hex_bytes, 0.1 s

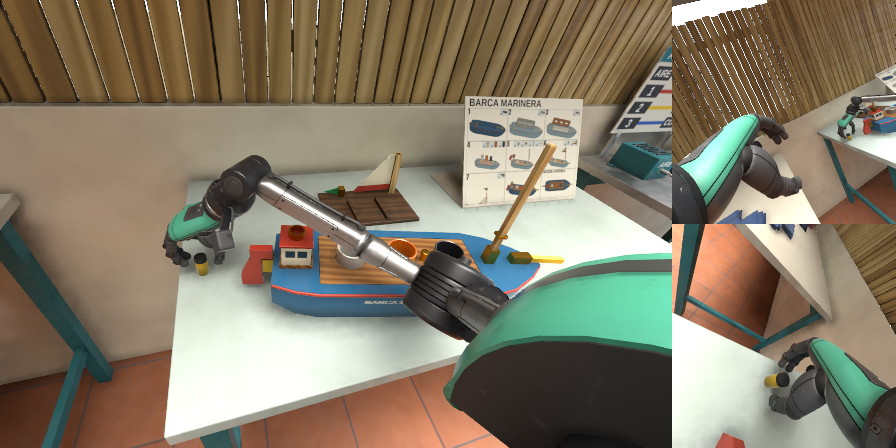R -211 440 418, 0 98 18, -100 1 -4, 44, tips 15 17 124, 23 76 125, 6 76 125, -10 40 66, -22 40 59. L -506 135 -122, 26 74 62, 8 62 -78, 61, tips 15 -9 124, 23 -84 125, 7 -84 125, -10 -40 66, -21 -39 59. Base. Head -40 32. Camera 479, 6 62 78, 99 -10 0

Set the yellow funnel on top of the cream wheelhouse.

800800800800800800A708008008008008008008008008008008008008008008008008008008008008005DF800800800800800800800800800800800800800800800800800800800800
